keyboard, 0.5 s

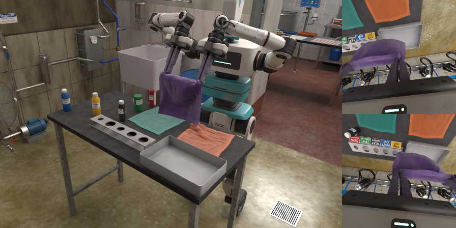R -2 403 1260, -31 87 -39, 78 0 -63, 6. L 142 403 1142, -31 87 -39, 78 0 -63, 5. Base. Camera 791, 1 45 89, 100 -3 0

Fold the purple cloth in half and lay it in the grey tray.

L> d1 s1 x1 B 0 0 -0.1
